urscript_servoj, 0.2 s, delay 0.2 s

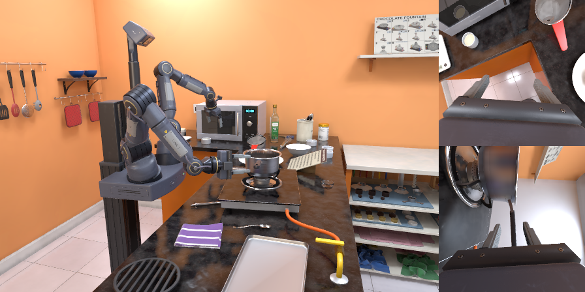R joints 40 33 20 119 -64 -51 -94, 556 -220 1050, 86 51 -7, -1 15 99, 48. L joints 20 -12 -26 113 -47 48 33, 220 568 1076, 3 44 -90, 85 -49 -21, 98. Torso joints 545. Base. Camera 747 -1455 1430, -23 94 -24, 97 24 -1
servoj([0.6965, 0.5781, 0.3415, 2.0685, -1.1203, -0.8927, -1.6325]) # right
rq_move(144) # right
servoj([0.3509, -0.2024, -0.4545, 1.9809, -0.8198, 0.8376, 0.5808]) # left
rq_move(28) # left
set_torso([0.545])
set_base([0.000, 0.000, 0.0000])

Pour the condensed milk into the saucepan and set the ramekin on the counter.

servoj([0.5020, 0.0102, -0.6235, 1.8950, -0.8482, 0.5425, 0.7828]) # left
